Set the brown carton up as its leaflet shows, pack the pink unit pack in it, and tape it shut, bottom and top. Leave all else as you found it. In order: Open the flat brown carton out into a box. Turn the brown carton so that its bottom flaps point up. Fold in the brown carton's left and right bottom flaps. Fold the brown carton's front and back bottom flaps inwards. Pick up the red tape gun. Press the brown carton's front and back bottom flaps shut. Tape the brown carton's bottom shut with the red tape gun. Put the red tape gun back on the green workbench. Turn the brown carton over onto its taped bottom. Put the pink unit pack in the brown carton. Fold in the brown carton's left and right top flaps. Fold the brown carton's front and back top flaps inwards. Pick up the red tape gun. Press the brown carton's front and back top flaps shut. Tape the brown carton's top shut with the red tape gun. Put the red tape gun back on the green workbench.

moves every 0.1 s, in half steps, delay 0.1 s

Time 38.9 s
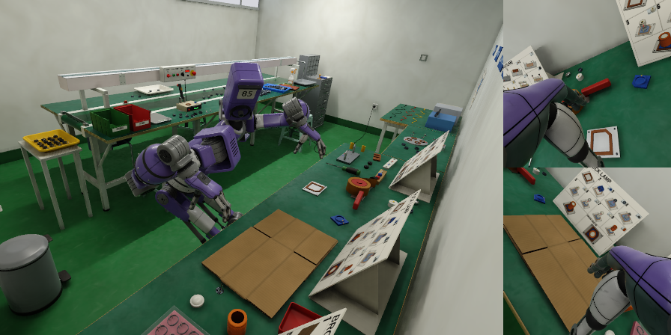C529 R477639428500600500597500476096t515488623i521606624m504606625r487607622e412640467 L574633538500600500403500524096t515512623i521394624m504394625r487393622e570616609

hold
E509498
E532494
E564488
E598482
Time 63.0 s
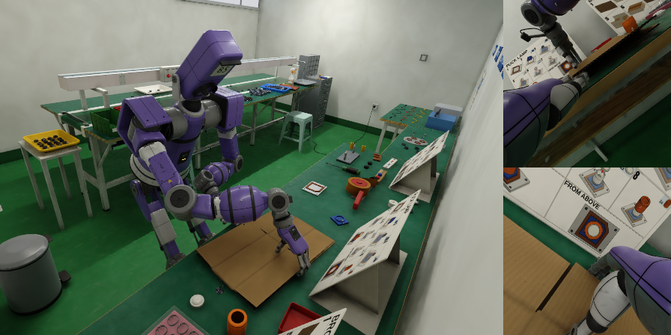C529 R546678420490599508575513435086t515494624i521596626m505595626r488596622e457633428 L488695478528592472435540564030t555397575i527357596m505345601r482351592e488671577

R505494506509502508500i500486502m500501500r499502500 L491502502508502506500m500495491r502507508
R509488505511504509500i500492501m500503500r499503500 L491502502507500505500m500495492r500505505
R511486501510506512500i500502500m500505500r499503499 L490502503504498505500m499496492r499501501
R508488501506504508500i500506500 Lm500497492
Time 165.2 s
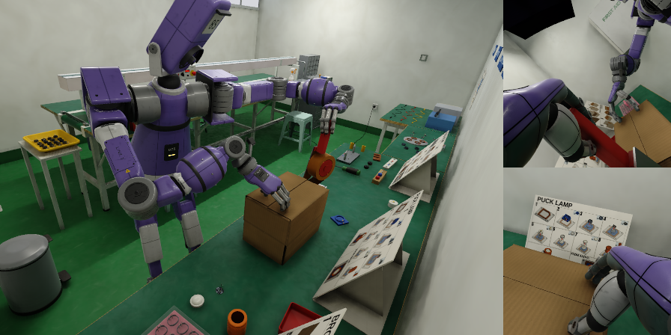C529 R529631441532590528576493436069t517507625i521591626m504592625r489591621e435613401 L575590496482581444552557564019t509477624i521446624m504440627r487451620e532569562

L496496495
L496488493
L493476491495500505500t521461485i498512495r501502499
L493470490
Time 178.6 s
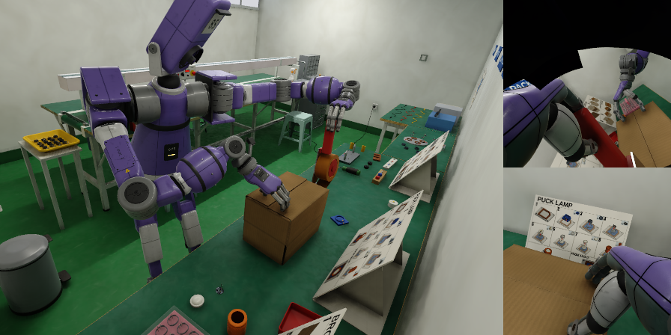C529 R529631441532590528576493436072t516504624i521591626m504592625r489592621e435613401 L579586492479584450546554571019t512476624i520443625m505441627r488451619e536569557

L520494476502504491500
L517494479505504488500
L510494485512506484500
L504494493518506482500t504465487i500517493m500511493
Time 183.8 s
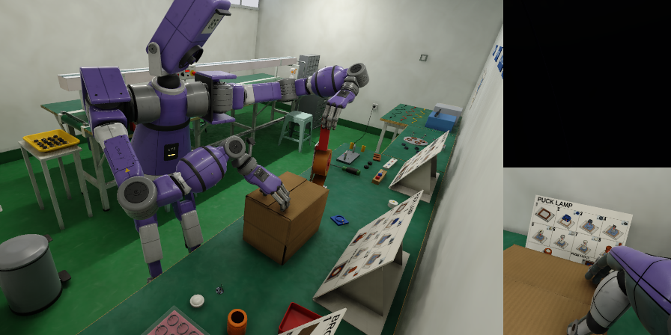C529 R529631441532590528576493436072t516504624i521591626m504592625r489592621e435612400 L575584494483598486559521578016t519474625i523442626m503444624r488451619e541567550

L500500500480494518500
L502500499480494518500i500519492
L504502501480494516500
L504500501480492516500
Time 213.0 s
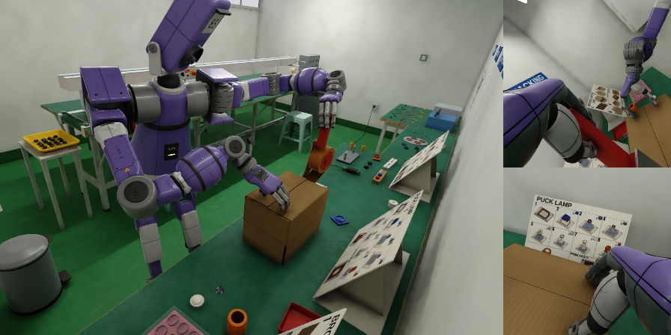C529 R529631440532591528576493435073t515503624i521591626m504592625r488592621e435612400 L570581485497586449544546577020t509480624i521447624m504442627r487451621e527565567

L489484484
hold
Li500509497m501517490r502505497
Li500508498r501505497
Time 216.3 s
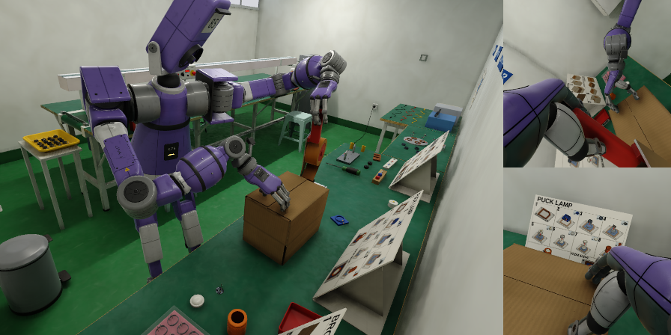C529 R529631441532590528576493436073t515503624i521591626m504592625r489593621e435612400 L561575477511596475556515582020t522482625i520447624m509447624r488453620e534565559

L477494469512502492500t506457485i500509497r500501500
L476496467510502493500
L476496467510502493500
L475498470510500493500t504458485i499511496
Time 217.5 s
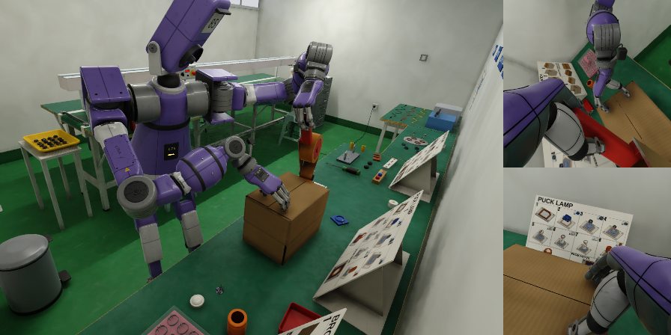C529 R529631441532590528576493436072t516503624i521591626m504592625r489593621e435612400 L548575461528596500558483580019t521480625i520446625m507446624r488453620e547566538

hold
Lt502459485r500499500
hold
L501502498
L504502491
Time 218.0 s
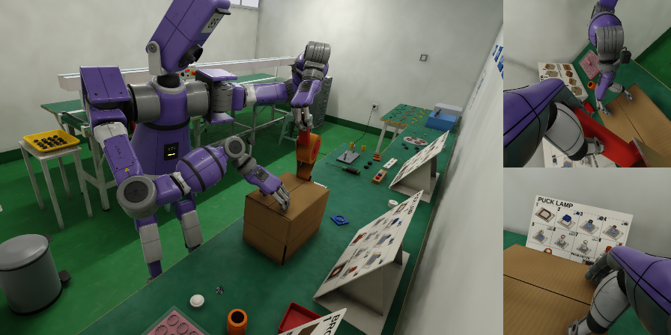C529 R529631441532590528576493436073t516503624i521591626m504592625r490593621e435612400 L546575460527596500558484580019t520479625i520445625m507445625r488454620e548566537

L504502484
L501502481
L496502480t501459485r500501500
L492502479
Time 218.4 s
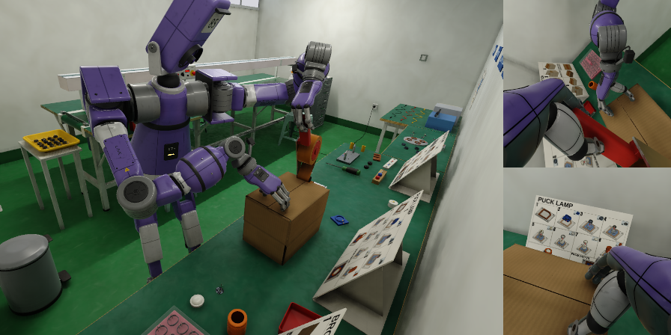C529 R529631441532590528576493436073t516503624i521591626m504592625r490593621e435612400 L546575457527596500558483580019t520479625i520445625m507445625r488453620e549566534

L490502480
L488500480
L489500482
L492502488t501459485m497513493r500499500
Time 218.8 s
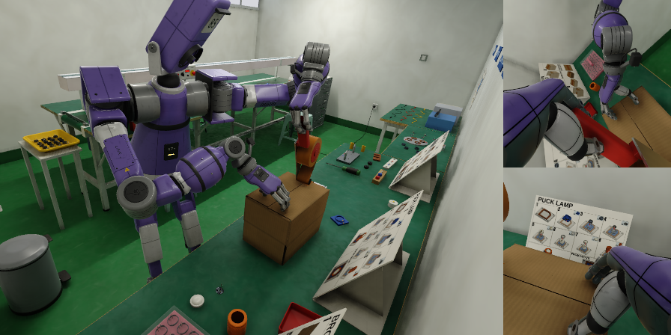C529 R529631441532590528576493436073t516503624i521591626m504592625r490593621e435612400 L544575453528596500558483580019t519479625i520445625m507445625r488454620e550566530

hold
hold
hold
L497502488499508504500
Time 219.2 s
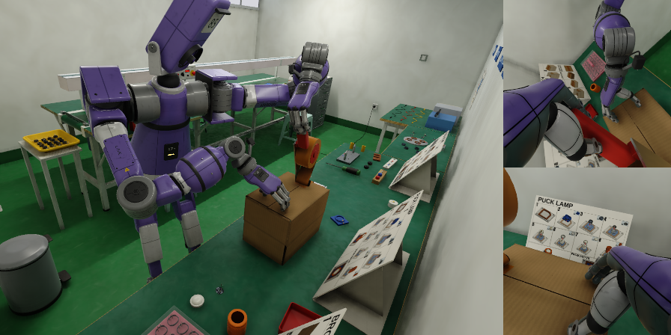C529 R529631441532590528576493436073t516503624i521591626m504592625r490593621e435612400 L543575452527596500558483580019t517479625i520445625m502445625r488453620e550566529

L488502479502512506500
L482502472502510506500t502460485m503512494r500501500
L479500471501508504500
L479502471
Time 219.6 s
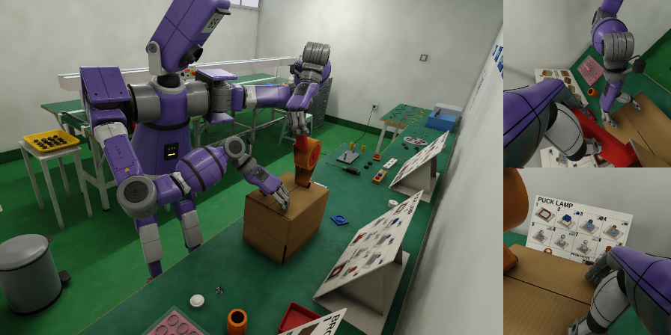C529 R529631441532590528576493436073t516503624i521591626m504592625r490593621e435612400 L540575449525597501563483576019t516479625i520445625m501445625r488454620e552566524

L480502472e503496482
L486502481
Lt502460485i500512495r500499500
hold
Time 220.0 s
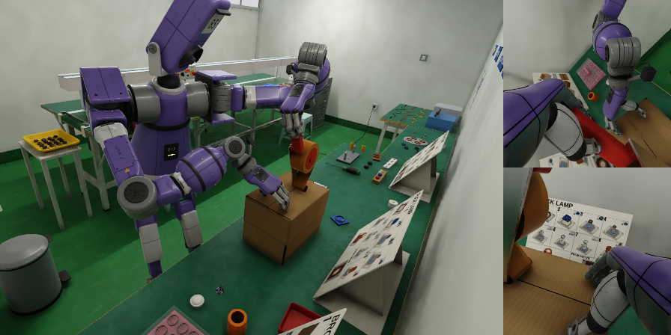C529 R529632441532590528576493436073t516503624i521591626m504592625r490593621e435613400 L536575444525597501564483575018t516479625i520445625m502445625r488454620e553565518

hold
R498486499 L488502495499502502500
R492462500503502503500t499507500i500495500m500494500 L477502492499502504500
R480448512t500518500i500489500m500491500r499498500 L474500489499502504500
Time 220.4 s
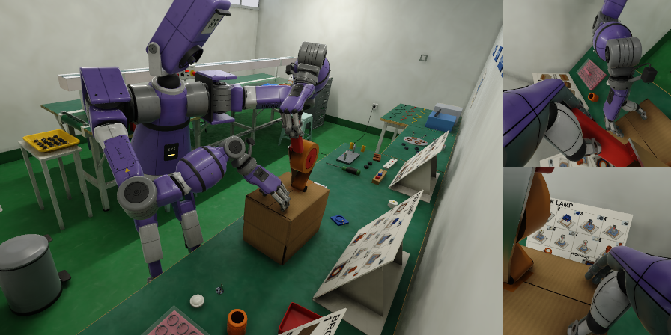C529 R528631441531591528576494436073t515503624i521591626m504592625r488593621e435612400 L535575443525597501564483575018t515479625i520445625m502445625r488453620e553565518

R464458527t501529497i500483499m500488499r500497500 L478500490499502502500
R445472547t500499500i500501500m500499500r500498500e500496500 L483502492
R432484561t500495500i500501500m500497500r500495500e500504506 L488502493
R425492567t500497501i500497500m500496501r500495500e502512514 L491502492
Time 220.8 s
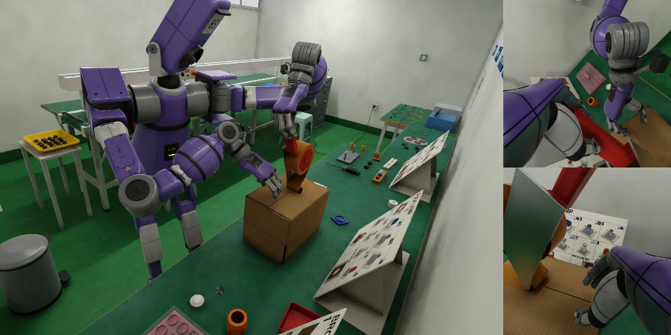C529 R521622446532590529576494435041t515524623i521578625m504581625r487590622e437610400 L531575441524597501566483574018t515478625i520445625m502445625r488453620e553565515

R426496569498498501500t500503500i500496500m500495500r500495500e510516520 L493502490
R439496565496494499500i500495500m500495500r500495500e519508522 L493502490t502460485m503513494r500501500
R463496558491490496500t500503500i500495500m500495500r500495500e526498520 L493502491
R490498553483484492500i500494500m500495500r500495500e536474511 L493502491
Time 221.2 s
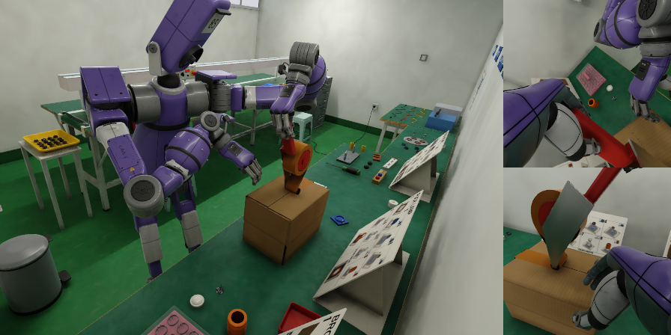C529 R506620460532590528577493436043t515519624i521577626m504577625r487584622e438613403 L529575439524597501565483574018t515478625i520445625m503444625r488454620e553564513

R508498550476480490500t500503500i500494500m500495500r500495500e543456504 L493502490
R515500539479480491500t500503500i500494500m500495500r500495500e537460504 L493502490
R510500522486488496500t500503500i500494500m500495500r500495500 L493500491
R504502507t500504500i500494500m500495500r500495500 L495502495
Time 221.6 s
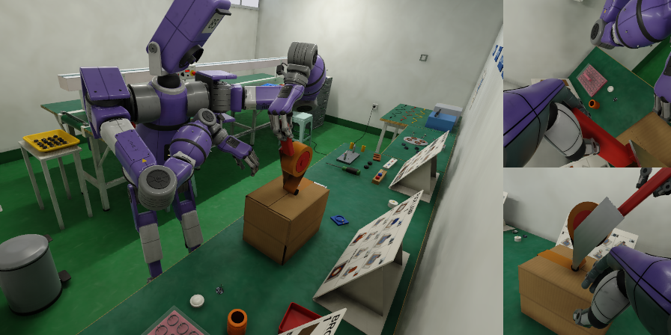C529 R506620470535592519583479448032t515522624i521569626m504571625r488578622e446606405 L527575437524597501565483574018t514478625i520445625m504443626r488454620e553564511

R500500500500498500500t500504500i500494500m500495500r500495500
Rt500504500i500494500m500495500r500495500
Rt500504500i500494500m500495500r500495500
Rt500504500i500494500m500495500r500495500
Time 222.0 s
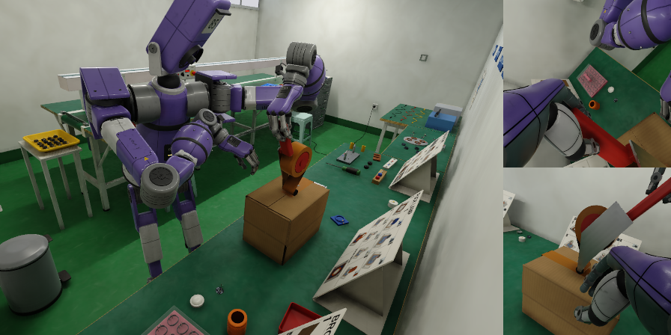C529 R507620470535592518584477451021t515527624i521562626m504564625r488571622e447605405 L527575437524597501566483574018t513478625i520445625m505443626r488454620e553564510

Rt500505500i500494500m500495500r500495500
Rt499504500i500493500m500495500r500495500
Rt499505500m500495500r500495500
Rt500505500i500496499m500495500r500495500 Lt505460485r500499500
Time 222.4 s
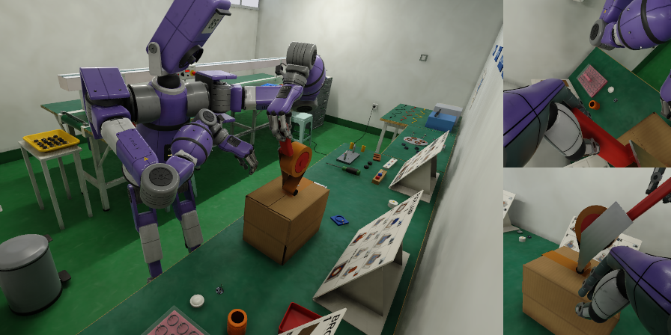C529 R507620470535592518584477451009t515532624i521554626m504558626r488565622e447605405 L527575437524597501566483574018t513478625i520445625m505443626r488454620e553564510

Rt500505500m500495500r500495500
Rt500505500m500496500r500495500
Rt500505500r500495500 Le500514494
Rt500505500r500494500 Le501528483
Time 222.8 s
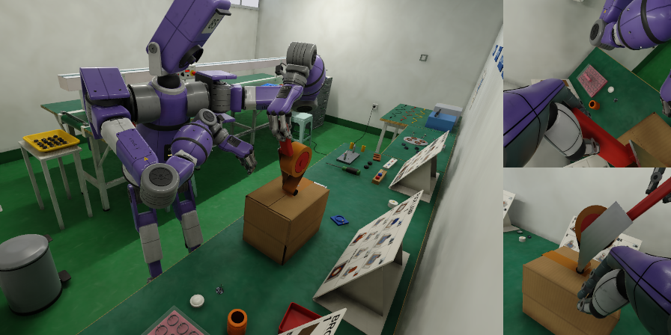C529 R507620470535592518584477451000t515538625i521550625m504552626r488558622e447605405 L527575437524597501566483574018t514477625i520445625m505443626r488453620e553564510

Rt501510496i499494498m500496498r500494500 Le500532479
Rt503522490i499487494m500493496 Le499534475
R507502504495494495500t504531484i498481491m501491495 L498500494
R519506509483486492500m501492496 L493502490
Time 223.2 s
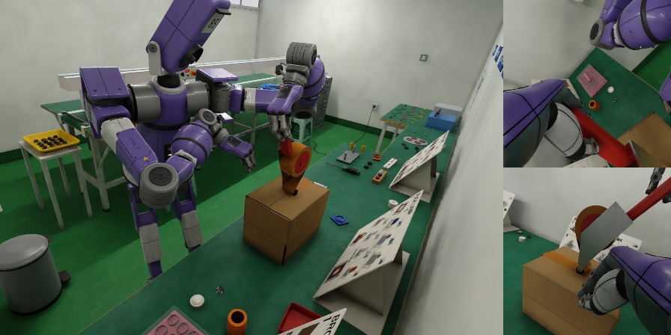C529 R507620470535592518584477451000t515543624i521550625m504549624r487551622e447605405 L527575437524597500566484574018t514477625i520445625m505443626r488453620e553570505

R527506513476480490500t504527486e513486501 L489502484499500502500t506461485r500501500
R527506515476478488500e507500504 L487502485
R527506513476478488500e500512506 L487502485
R527506513476478488500e496516507 L487500485
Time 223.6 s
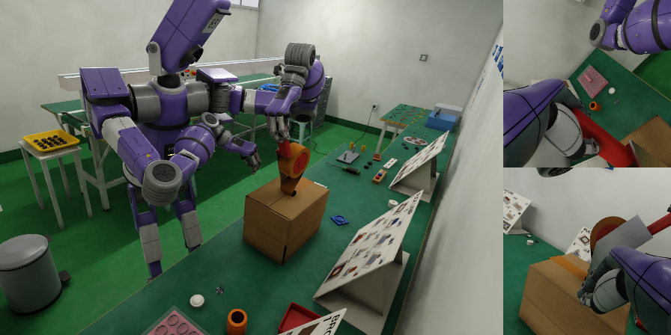C529 R512621473540591509587465466000t515546623i522551626m505549625r488551622e448603406 L525575434524597501565483574018t514478625i520445625m505443626r488454620e553571501

R529506515476478488500e496516509 L487500483497500505500
R533508515478478488500e499518511 L486502481
R544508517483482490500e502524520 L483502478
R558510521488488493500e506534536 L478502473
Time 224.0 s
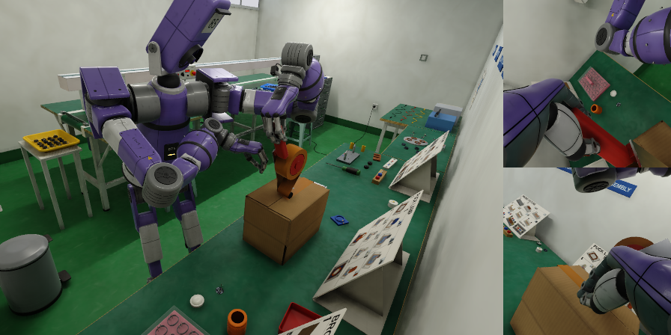C529 R518622475547588501588454487000t515546623i522551626m505549625r488551622e448606408 L522575431523597501566484574018t514478625i520445625m505443626r488454620e553570497

R573512523493492496500e510538551 L474500468
R585516522 L471502465
R594518515499500498500 L471502465
R596522508 L472502466
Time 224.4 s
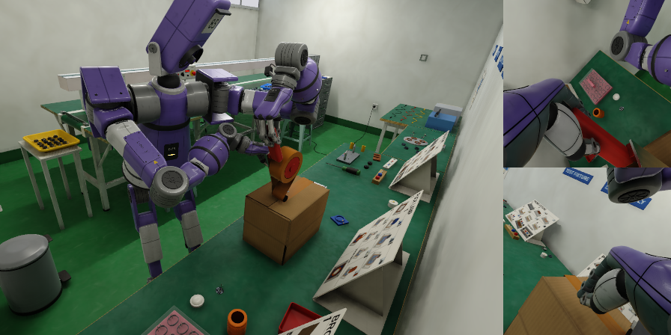C529 R533625480549587498587451496000t515546623i522551626m505549625r488551622e451612417 L517575424523597501566484574018t514478625i520445625m505443626r488454620e551570490

R584526501 L475502470
R572528496 L475500472
R555528495e516492520 L478500475
R538528495 L478502475t507461485r500499500
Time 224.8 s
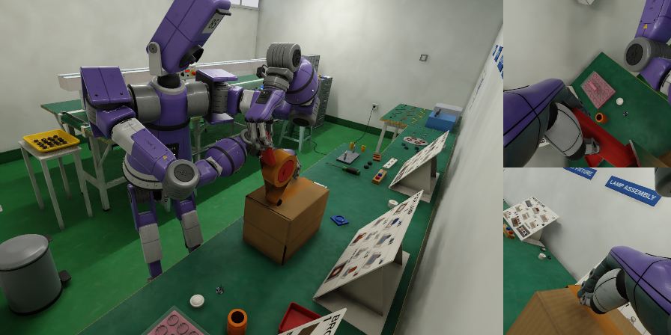C529 R551630481550587497587450496000t515546623i522551626m505549625r488551622e457611425 L511575418523597501566484574018t514477625i520445625m505443626r488454620e549569482

R522520496 L484502482
hold
L501502498
R504512499t504521489i497481492r500496500
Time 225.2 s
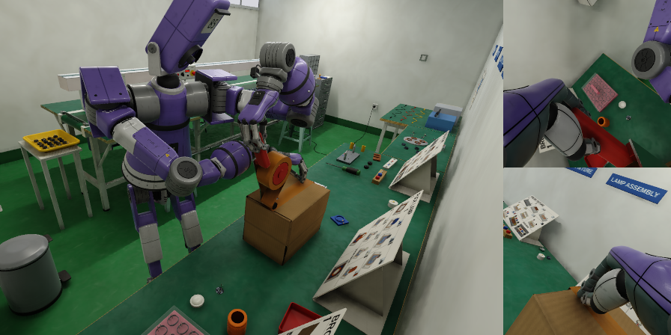C529 R556633481551586498586449496000t514547622i522551626m505549625r488551622e458610428 L508575414523597501566484574018t515477625i520445625m505443626r488453620e547568478

Rt503516493i497484494m499493497
Rt502510496i498487495m499495498 L501502498503500497500
Rt502505498i497493497m500497498 L498504494512502490500
Rt502500500i496500499m501498499 L497506490518502484500e484464473
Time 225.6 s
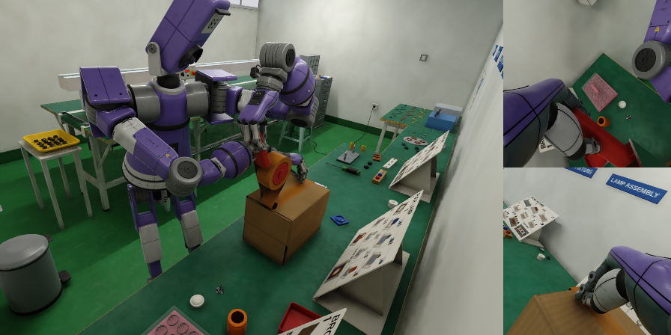C529 R556633481551586498586449496000t514548622i524545624m503549625r487547622e458610428 L508575414524597502565482573018t515477625i520445625m505443626r488453620e547567477

Ri498498499 L497504488522502481500e483450476
L495504489522502481500t502462485i500515494r500501500e481450476
Ri499498499r500502500 L492504488522502481500e475450472
Ri499497499r500500499 L492504486521500479500e470450469
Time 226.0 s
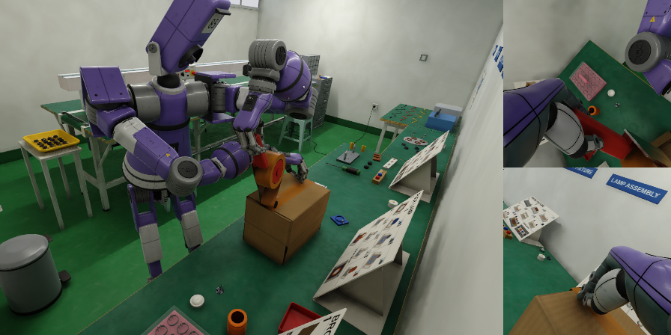C529 R556633481551586498586449496000t513548622i521547625m504551625r488547622e458610428 L507576413536592517563463568016t521475625i520443626m505445625r488454620e543559471

L489504484523500479500t497464485i499517493m500511494e465452466
Rr500499500 L484506482523502479500e458452462
L481506478521502479500e453456459
L479506477521502479500t496464485m501510495r500499500e449460458
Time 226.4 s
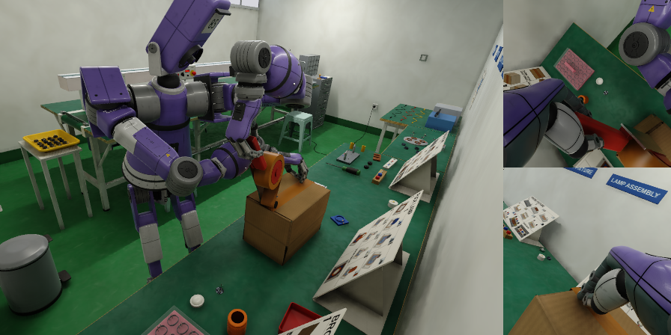C529 R556633481551586498586449496000t513548622i521548625m504551626r488547621e458610428 L505577410549581531557443560015t522474625i522443626m504446624r488454620e536549464

L478510475522500481500e442460456
L478508473520500482500t495464485m501509496e438464457
L475510472518500482500e436472458
L473516470517502485500e437488455
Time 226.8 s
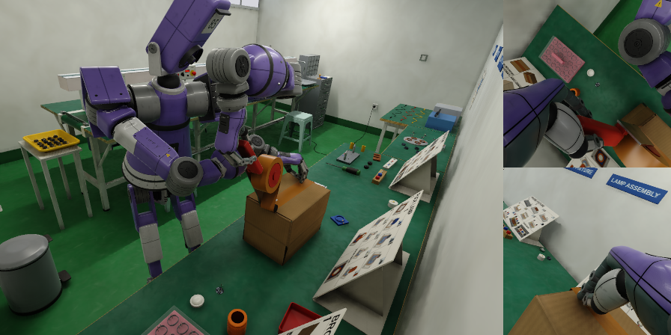C529 R556633481551586498586449496000t513548622i521548625m504551626r488547622e458610428 L501579405559569541549429550015t521474625i522443626m504446624r488453620e525541455

L475516470513502488500t494464485r500501500e440496457
L475520470513500488500
L475524472513500488500
L478530475511500488500
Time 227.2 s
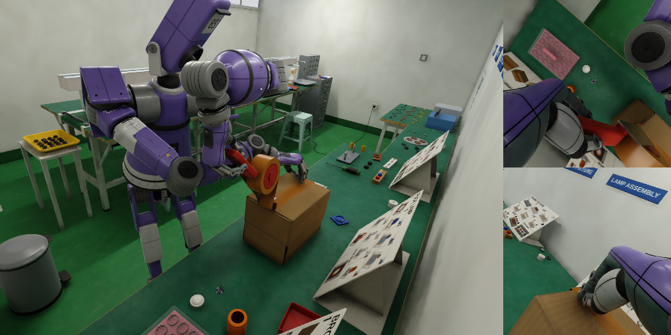C529 R556633481551586498586449496000t513548622i521548625m504551626r488547621e458610428 L496582399565559548542420543015t520474625i522443626m504446624r488454620e513540447

L484528480510500491500
L487532485510500491500t494464485r500499500
L490532488508502491500
L494524493
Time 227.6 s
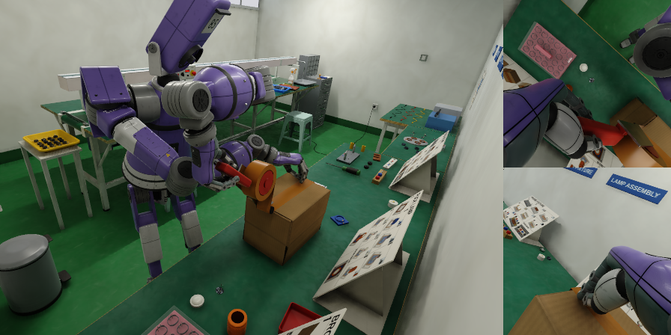C529 R556633481551586498586449496000t513548622i521548625m504551626r488547621e458610428 L492588394568552552537415537015t519474625i522443626m504445625r488454620e504544440

L497512497503500497500
hold
hold
hold
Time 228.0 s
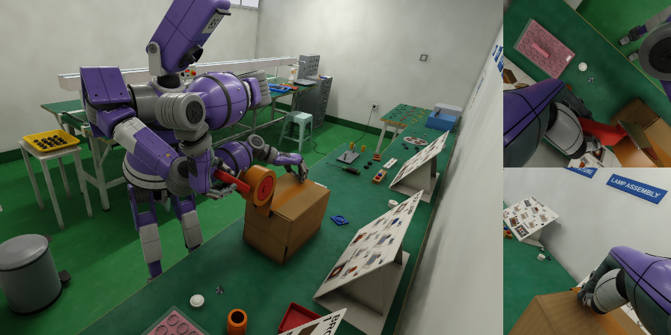C529 R556633481551586498586449496000t513548622i521548625m504551626r488547621e458610428 L491591393569550552536414536016t517474625i522443626m504444625r488453620e503546439

L502498499503500497500
L502498501506500498500
L508500508506502500500
L514502513506504500500
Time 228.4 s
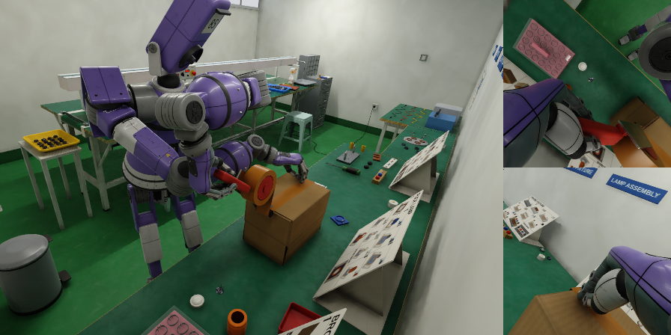C529 R556633481551586498586449496000t513548622i521548625m504551626r488547622e458610428 L491591393569550553536413535016t517474625i522443626m504444625r488453620e502546439

L514502513508502498500
L511502509510502493500
L506504507513502488500
L504504505517500485500t495465486m500511496r500501500
